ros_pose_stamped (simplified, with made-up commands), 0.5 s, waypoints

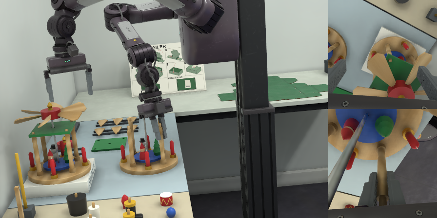R 241 151 119, -13 22 -97, -87 -50 0, 14. L 505 271 320, 0 0 -100, 93 36 0, 110. Base. Camera 234 1754 649, -1 -96 -26, -100 3 -9
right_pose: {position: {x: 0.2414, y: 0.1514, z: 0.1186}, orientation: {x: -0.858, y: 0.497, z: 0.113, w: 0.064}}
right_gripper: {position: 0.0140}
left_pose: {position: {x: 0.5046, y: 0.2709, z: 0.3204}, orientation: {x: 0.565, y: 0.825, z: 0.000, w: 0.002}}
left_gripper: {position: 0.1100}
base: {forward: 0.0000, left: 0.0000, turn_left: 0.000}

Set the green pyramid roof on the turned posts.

right_pose: {position: {x: 0.2411, y: 0.1511, z: 0.1187}, orientation: {x: -0.856, y: 0.500, z: 0.112, w: 0.066}}
right_gripper: {position: 0.0360}
left_pose: {position: {x: 0.5046, y: 0.2701, z: 0.3206}, orientation: {x: 0.565, y: 0.825, z: 0.000, w: 0.001}}
base: {forward: -0.0007, left: 0.0005, turn_left: 0.001}
